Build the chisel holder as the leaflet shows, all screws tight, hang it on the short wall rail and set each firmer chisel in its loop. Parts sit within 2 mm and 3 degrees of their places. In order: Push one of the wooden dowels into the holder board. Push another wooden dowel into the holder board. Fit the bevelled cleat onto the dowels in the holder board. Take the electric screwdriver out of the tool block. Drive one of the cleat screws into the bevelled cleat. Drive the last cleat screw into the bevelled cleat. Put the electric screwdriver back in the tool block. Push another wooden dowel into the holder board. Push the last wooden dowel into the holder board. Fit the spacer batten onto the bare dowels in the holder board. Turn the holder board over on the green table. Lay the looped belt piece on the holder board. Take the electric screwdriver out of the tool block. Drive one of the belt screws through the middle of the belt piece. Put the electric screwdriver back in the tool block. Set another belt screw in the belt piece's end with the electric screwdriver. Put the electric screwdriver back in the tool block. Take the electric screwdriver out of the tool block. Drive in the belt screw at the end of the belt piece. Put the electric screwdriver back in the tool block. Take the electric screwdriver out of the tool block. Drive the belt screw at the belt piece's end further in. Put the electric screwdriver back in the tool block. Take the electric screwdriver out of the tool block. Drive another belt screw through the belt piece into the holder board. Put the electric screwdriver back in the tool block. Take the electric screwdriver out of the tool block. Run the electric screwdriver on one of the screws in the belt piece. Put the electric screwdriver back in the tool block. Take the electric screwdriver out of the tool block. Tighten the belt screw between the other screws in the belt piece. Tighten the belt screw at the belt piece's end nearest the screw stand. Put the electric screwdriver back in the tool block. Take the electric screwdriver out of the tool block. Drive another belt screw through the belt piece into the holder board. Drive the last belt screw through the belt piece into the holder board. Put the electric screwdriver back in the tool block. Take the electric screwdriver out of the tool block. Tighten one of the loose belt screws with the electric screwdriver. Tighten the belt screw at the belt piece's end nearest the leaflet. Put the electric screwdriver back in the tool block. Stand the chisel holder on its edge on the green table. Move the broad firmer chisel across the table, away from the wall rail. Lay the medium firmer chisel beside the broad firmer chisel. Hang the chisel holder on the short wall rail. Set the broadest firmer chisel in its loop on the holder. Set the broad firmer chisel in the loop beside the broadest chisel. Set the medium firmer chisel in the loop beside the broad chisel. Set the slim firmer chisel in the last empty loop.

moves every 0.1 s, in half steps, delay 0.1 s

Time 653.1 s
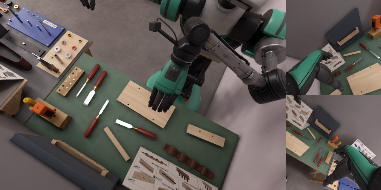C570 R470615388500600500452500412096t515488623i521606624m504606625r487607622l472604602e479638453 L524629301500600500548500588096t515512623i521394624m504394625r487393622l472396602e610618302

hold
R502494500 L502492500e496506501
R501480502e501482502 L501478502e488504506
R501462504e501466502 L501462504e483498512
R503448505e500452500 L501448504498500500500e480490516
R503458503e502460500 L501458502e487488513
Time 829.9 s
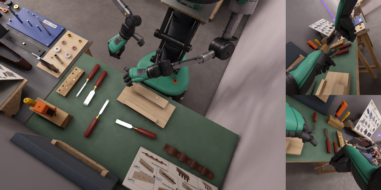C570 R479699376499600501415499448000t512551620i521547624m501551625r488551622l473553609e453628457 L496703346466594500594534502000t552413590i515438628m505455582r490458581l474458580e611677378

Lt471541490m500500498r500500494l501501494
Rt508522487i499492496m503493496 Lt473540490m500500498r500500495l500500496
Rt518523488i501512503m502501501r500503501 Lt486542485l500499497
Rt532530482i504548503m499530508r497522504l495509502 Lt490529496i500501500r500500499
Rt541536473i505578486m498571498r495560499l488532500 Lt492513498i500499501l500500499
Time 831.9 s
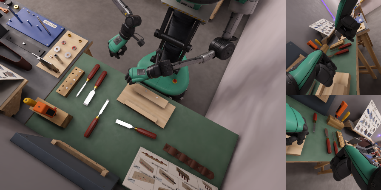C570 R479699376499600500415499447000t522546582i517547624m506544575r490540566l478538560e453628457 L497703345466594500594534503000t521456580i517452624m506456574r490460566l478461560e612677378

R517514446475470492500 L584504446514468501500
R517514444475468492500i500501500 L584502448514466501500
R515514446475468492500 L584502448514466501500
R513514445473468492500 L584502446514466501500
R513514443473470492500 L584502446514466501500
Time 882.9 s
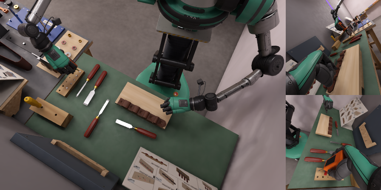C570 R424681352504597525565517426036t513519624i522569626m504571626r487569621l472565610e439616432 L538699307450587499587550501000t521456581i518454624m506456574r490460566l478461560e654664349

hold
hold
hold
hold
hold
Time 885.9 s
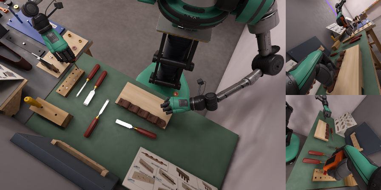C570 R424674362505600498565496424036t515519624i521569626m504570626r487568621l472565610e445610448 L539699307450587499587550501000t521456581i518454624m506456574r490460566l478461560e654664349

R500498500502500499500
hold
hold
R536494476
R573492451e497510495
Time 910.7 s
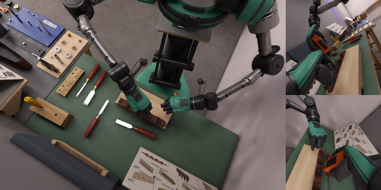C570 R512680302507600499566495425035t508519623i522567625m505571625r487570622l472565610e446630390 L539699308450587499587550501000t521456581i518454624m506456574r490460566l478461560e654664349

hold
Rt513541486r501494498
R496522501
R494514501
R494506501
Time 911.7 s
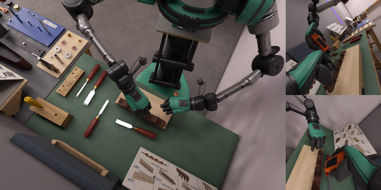C570 R511676302507600500565495424035t506519623i522567625m505572626r487569621l472565610e445629390 L538699307450587499587550501000t521456581i518454624m506456574r490460566l478461560e654664349

hold
R500496500
Rt510541486
hold
hold
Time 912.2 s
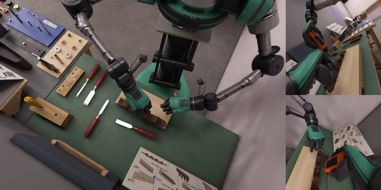C570 R511673302507600500565495424035t505519623i522567625m505572626r486569621l472565610e445628390 L539699307450587499587550501000t521456581i518454624m506456574r490460566l478461560e654664349

R480478499500508500500t509540486
R455460498500516502500e486476524
R425464497498526501500e484476535
R402484496498534501500e480480549
R389494493500538502500
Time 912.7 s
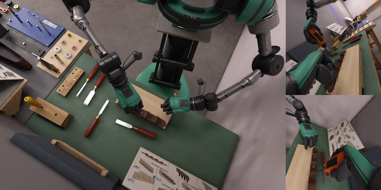C570 R500667301506600498554495416035t504519622i522567625m505572626r486569621l472565610e443625394 L539699307450587499587550501000t521456581i518454624m506456574r490460566l478461560e654664349

R387492492500538502500
R387492492500538502500t508540486r502495499
R387494492499538504500
R389494493499538504500
R389492491499538504500
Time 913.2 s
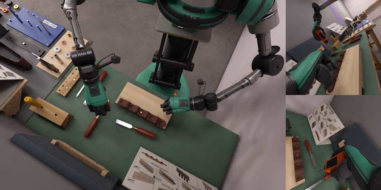C570 R470667299503600496522495403035t503519622i522566625m505572626r487570622l472565610e440622405 L539699307450587499587550501000t521456581i518454624m506456574r490460566l478461560e654664349

R389492493499538504500
R391492493500538502500
R389494493500540502500
R387492490497540503500
R389492491497538503500e501494488
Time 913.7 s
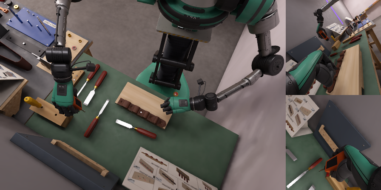C570 R440665297500600495487495401035t503519622i522566625m505572626r487570622l472565610e439621409 L538699307450587499587550501000t521456581i518454624m506456574r490460566l478461560e654664349

R389490491499538504500e502490482
R389490491499538504500t508540487r502494498
R395494492499538504500
R415508493499530504500
R442520495499520504500
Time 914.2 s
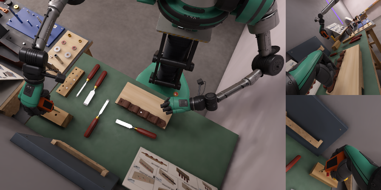C570 R412664295497600495455494411035t502519622i522566625m505572626r487570622l472565610e440621404 L538699307450587499587550501000t521456581i518454624m506456574r490460566l478461560e654664349

R470518497499510504500
R492504500500504502500
R502496500
hold
hold
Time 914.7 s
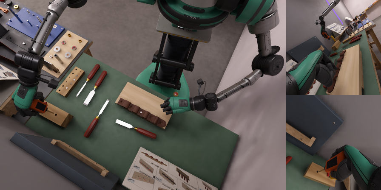C570 R406667295495600495449493414035t502519622i522566625m505572626r487570622l472565610e441622401 L539699307450587499587550501000t521456581i518454624m506456574r490460566l478461560e654664349

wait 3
R502496500
hold
hold
R503506503496500499500
R505514505494500499500
R503512505
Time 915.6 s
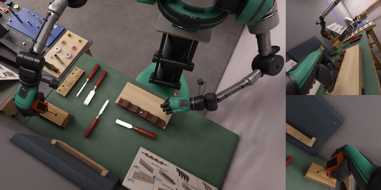C570 R406669295495600493449492414035t502519622i522566625m505572626r487570622l472565610e441622402 L538699307450587499587550501000t521456581i518454624m506456574r490460566l478461560e654664349

hold
hold
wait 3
R500502502
R500508502
R500512500
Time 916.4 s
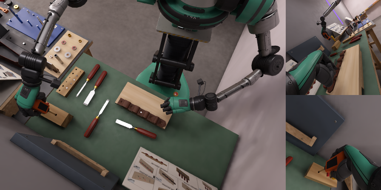C570 R406670295496600492449491414035t502519622i522566625m505572626r487570622l472565610e440623403 L538699307450587499587550501000t521456581i518454624m506456574r490460566l478461560e654664349

R500512500
R500510500
R500508502
R502504500
hold
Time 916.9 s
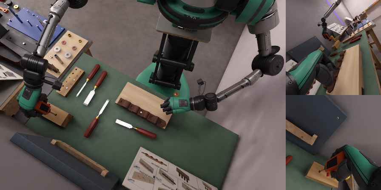C570 R406674295496600492449491414035t502519622i522566625m505572626r487570622l472565610e440624402 L538699307450587499587550501000t521456581i518454624m506456574r490460566l478461560e654664349

hold
hold
R500518502
R500538502
R500550502
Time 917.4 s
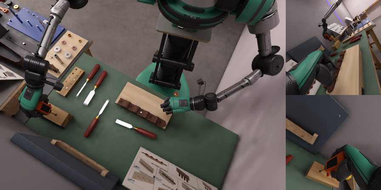C570 R406677295496600492449491414035t502519622i522566625m505572626r487570622l472565610e441624402 L539699307450587499587550501000t521456581i518454624m506456574r490460566l478461560e654664349

R500546500
R500536500
R501524502
hold
hold
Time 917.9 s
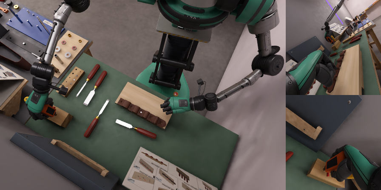C570 R406687295496600492449491414035t502520622i522566625m505572626r487570622l472565610e441627401 L538699307450587499587550501000t521456581i518454624m506456574r490460566l478461560e654664349

R500496500
hold
R500498500t506530493i499484495m500488497r501496499
Rt502511499i500494499m500496499r500499500
Rt500499500i500501500m500501500r500501500l500501500
Ri500501500m500501500r500501500l500502500
Rt500499500i499502500m500502500r500502500l500503500
Rt500498500i500502500m500502500r501503500l500503500
Rt503495500i500506500m500505499r501506500l500507500
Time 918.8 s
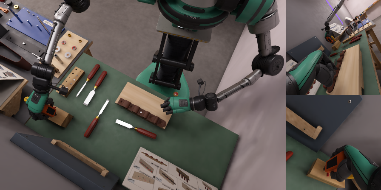C570 R406687295496600492449491414040t501517622i522568625m505574626r486572622l472567610e441628401 L539699307450587499587550501000t521456581i518454624m506456574r490460566l478461560e654664349

Rt509491501i500512500m499511499r501509500l500516500
Rt512489501i499514500m499512499r501515499l500518500
Rt509495501m499507500r500509500l500513499
Rt504499501m500501500r500504500
Rt502502501m500498500r500499500
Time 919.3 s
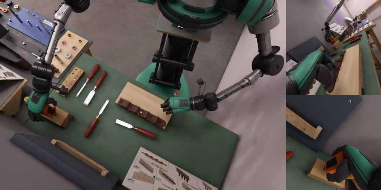C570 R406687295496600492449491414064t513506624i521583625m504587625r487587621l472587610e441628401 L539699307450587499587550501000t521456581i518454624m506456574r490460566l478461560e654664349

Ri500501500
hold
hold
R500500502504492499500
R496500501509484496500
R496500501512480494500
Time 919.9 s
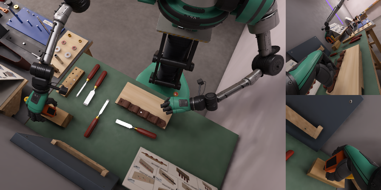C570 R406687295496600494452493412062t515508625i521585625m504585625r487586621l472588609e441628401 L539699307450587499587550501000t521456581i518454624m506456574r490460566l478461560e654664349

R496500499510482494500
R498502500507488497500
R498500500502496499500
hold
hold
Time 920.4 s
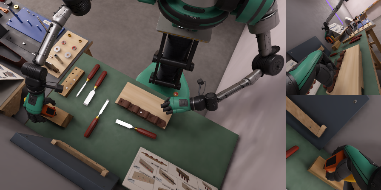C570 R405687296500600500462500408062t515508625i521585625m504585625r487586621l472588609e443628397 L539699307450587499587550501000t521456581i518454624m506456574r490460566l478461560e654664349

hold
R498502501t500501500
R498504501
hold
R498504500
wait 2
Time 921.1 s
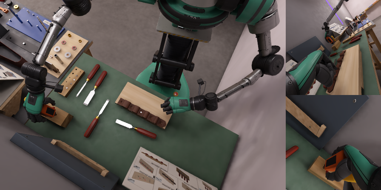C570 R405687296500600499462499408062t515508625i521585625m504585625r487586621l472588609e443628397 L539699307450587499587550501000t521456581i518454624m506456574r490460566l478461560e654664349

Rt500500499i500497500m500497500r500497500l500496500
Rt500499500i500495500m500495500r500495500l500494500
Rt500499500i500495500m500495500r500495500l500495500
Ri500495500m500495500r500495500l500495500
Ri500495500m500495500r500495500l500494500
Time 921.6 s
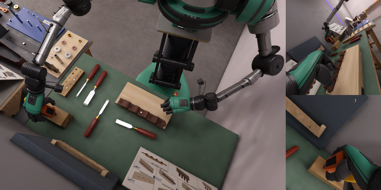C570 R405687296500600499462499408058t515507624i521580625m504580625r487581621l472582609e443628397 L539699307450587499587550501000t521456581i518454624m506456574r490460566l478461560e654664349

Ri500495500m500495500r500495500l500494500
Ri500495500m499500500r500495500l500494500
Ri500495500m500501500r500495500l500494500
Ri500495500r500495500l500495500
Ri500498500r500495500l500495500
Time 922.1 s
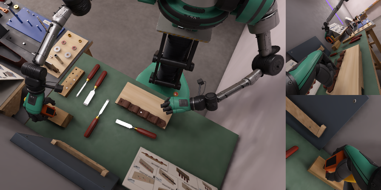C570 R405687296500600499462499408053t515507624i521573625m504579625r487573622l472572609e443628397 L539699307450587499587550501000t521456581i518454624m506456574r490460566l478461560e654664349

Rt501518499i500493499m500495499r500498500l500501500
Rt502535494i499485496m500491498
Rt503543488i499477493m500487497
Rt503534489i499477492m500487496r500498499
Rt504537487i499471491m500482496r500493499l500497500
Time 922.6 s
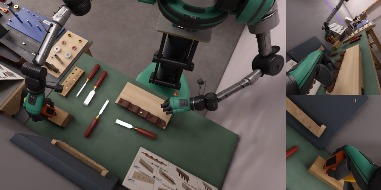C570 R405687296500600499462499408039t515520624i521571625m504577625r487570622l472572609e443628397 L539699307450587499587550501000t521456581i518454624m506456574r490460566l478461560e654664349

Rr501492499l500494500
hold
Ri499471490m501482495r501495500
R500500502
R500480502
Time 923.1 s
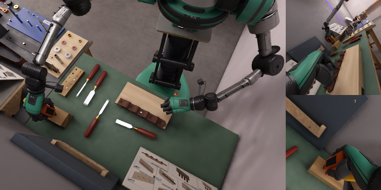C570 R405687295499600499462498408038t516519624i521570626m504575626r487567622l472566609e442628397 L539699307450587499587550501000t521456581i518454624m506456574r490460566l478461560e654664349

R500452500t502536488i499473490m500484495
R502428500e495472503
R504418501t502538486i500472489m500484494
R502420500
R502432500502500499500t501538486
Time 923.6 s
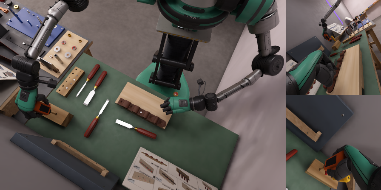C570 R405674296500600499461499408038t516519624i520570626m503574626r487566622l472566609e442624398 L538699307450587499587550501000t521456581i518454624m506456574r490460566l478461560e654664349

R502456500
R500480500
hold
hold
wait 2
R502498500500500502500
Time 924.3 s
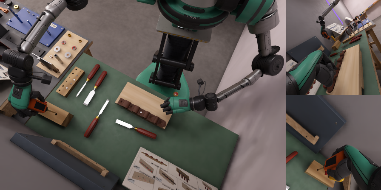C570 R405667296500600500461501408038t516519624i521569626m504574626r487566622l472566609e442621398 L538699307450587499587550501000t521456581i518454624m506456574r490460566l478461560e654664349

hold
hold
hold
R502500500498516501500
R502502500497532505500t500538487
R503504503497538505500
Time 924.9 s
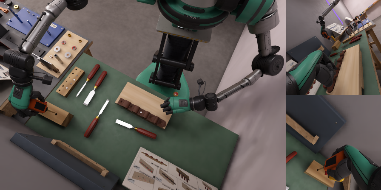C570 R405667296499600500458500409038t516519624i521569626m504574626r487566622l472566609e441621398 L538699307450587499587550501000t521456581i518454624m506456574r490460566l478461560e654664349

R503504503497538505500
R503508503499538506500
R504506501499536506500
R504502501499524504500
hold
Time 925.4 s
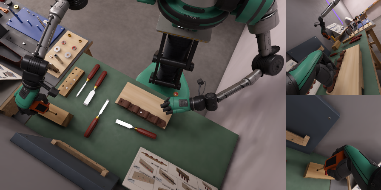C570 R405669296494600498430495429038t515519624i521569626m504574626r487566622l472566609e441622398 L538699307450587499587550501000t521456581i518454624m506456574r490460566l478461560e654664349

hold
hold
hold
R500500500
R502506500
R502510500
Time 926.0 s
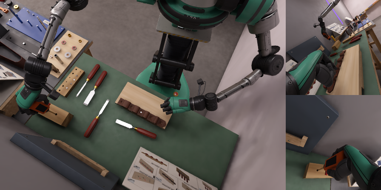C570 R405670296493600499427494432038t515519624i521569626m504574626r487566622l472566609e441622398 L538699307450587499587550501000t521456581i518454624m506456574r490460566l478461560e654664349

R502512500
R500512500
R500512500
R502506500
hold
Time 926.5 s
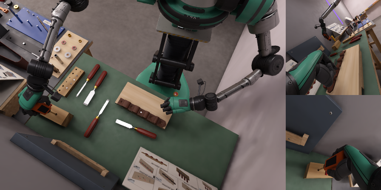C570 R405674296493600499427494432038t515519624i521569626m504574626r487566622l472566609e442623398 L538699307450587499587550501000t521456581i518454624m506456574r490460566l478461560e654664349

R501500502
hold
hold
Rt500538487i499473490m501484495r501496498
R500506500
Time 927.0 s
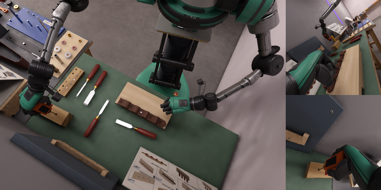C570 R405674296493600499427494432038t515519624i521569626m504574626r487566622l472566609e442623398 L538699307450587499587550501000t521456581i518454624m506456574r490460566l478461560e654664349

R500526500e501502496
R502544500e501506494
R500548500
R500542502
R500528502
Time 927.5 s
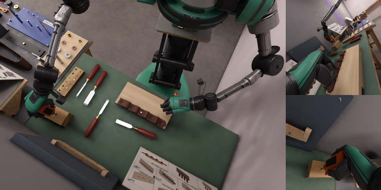C570 R405684296494600499427494432038t514519624i521569626m504574626r487566622l472566609e442625397 L538699307450587499587550501000t521456581i518454624m506456574r490460566l478461560e654664349

R501516502
R502504500
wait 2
R500498500t500520495i499486496m500491497r500498499
Rt500501500i500499500m500499500r500499500
Rt500499500i500501500m500501500r500501500l500501500
Rt500499500i500502500m500502500r500502500l500502500
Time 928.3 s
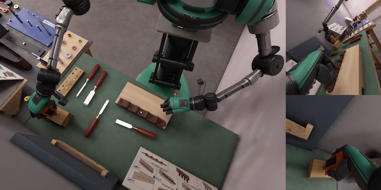C570 R405687296493600498427494432040t514518624i521570626m504575626r487566622l472566609e442627397 L538699307450587499587550501000t521456581i518454624m506456574r490460566l478461560e654664349

Rt500499500i500502500m500502500r500503500l500503500
Rt500498500i500502500m500502500r500503500l500504500
Rt500494499i500509499m500507499r501508500l500512500
Rt500491500i500513499m500511499r501514500l500516500
Rt500493500m500507499r501513500l501512500
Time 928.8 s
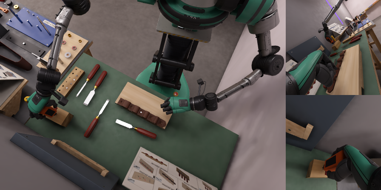C570 R405687296493600499427494432052t514512624i521578625m504582626r487574622l472576609e442626397 L539699307450587499587550501000t521456581i518454624m506456574r490460566l478461560e654664349

Rt501497501i500505500m500502500r500510499
Rl501502500
Rm500499500r500502500l500502500
Rt500501500l500503500
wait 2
R500500502501486496500
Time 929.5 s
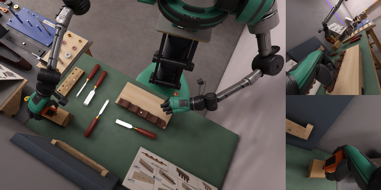C570 R405687296493600499427494432063t515508625i521586625m504586625r488586622l472588609e442627397 L539699307450587499587550501000t521456581i518454624m506456574r490460566l478461560e654664349

R498502501502470492500
R495502503504462491500
R495502503504464493500
R498502501501478496500
hold
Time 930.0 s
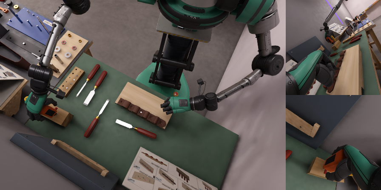C570 R405687296499600500445499416062t515508625i521586625m504586625r488586622l473588609e442627397 L539699307450587499587550501000t521456581i518454624m506456574r490460566l478461560e654664349

R500502500500498498500
hold
R500502500500500500500
hold
hold
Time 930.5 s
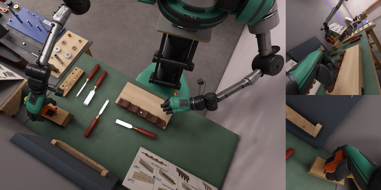C570 R405687296500600500449500414062t515508625i521586625m504586625r488586622l473588609e442627397 L539699307450587499587550501000t521456581i518454624m506456574r490460566l478461560e654664349

Rt500502500i500497500m500497500r500497500l500498500
Rt500505500i500494500m500495500r500495500l500495500
Rm500495500
Rt500504500i500495500m500495500r500495500l500496500
Rt500504500i499500500m500495500r500495500l500496500
Rt500504500i500501500m500495500r500495500l500496500
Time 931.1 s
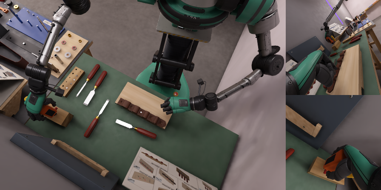C570 R405687296500600500449500414052t515513625i521580625m504580625r488581622l473583609e442627398 L539699307450587499587550501000t521456581i518454624m506456574r490460566l478461560e654664349

Rt500504500m500495500r500495500l500496500
Rt500504500m500495500r500495500l500496500
Rt500499500m500495500r500495500l500496500
Rt500507499i500495500m500498499r500498500l500497500
Rt501524494i499486498m500494497
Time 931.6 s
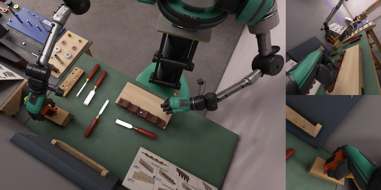C570 R405687296500600500449499414045t515518625i521581625m504574626r488572622l473576609e442627398 L539699307450587499587550501000t521456581i518454624m506456574r490460566l478461560e654664349

Rt503538487i499479496m500490496
Rt504539485i499483496m500487496
Rt504540484i500481496m500483496r500498500l500498500
Rm500483495r500496500l500496500
Ri500481495
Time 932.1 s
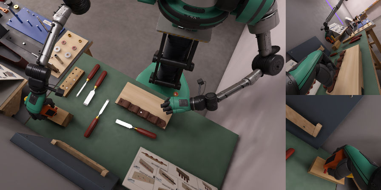C570 R405687296500600500449500414036t515523624i521574625m504574625r488571622l472573609e442627398 L539699307450587499587550501000t521456581i518454624m506456574r490460566l478461560e654664349

Ri499481495r500494498
hold
hold
R498474500
R498446500
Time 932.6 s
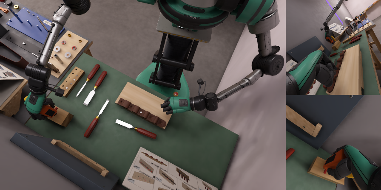C570 R405687296500600500449500414036t516523624i520573625m503573625r487569621l472571609e442627397 L539699307450587499587550501000t521456581i518454624m506456574r490460566l478461560e654664349

R500426500
R502424500
R502424500
R500430500t502541483e498476500
R500456500
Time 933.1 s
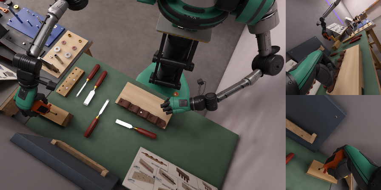C570 R405670296500600500448500414036t516523624i520573625m503573625r487569621l472571609e441623399 L539699307450587499587550501000t521456581i518454624m506456574r490460566l478461560e654664349

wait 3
R502496500
hold
hold
R507502532496486501500
R512506564493470504500t501540483
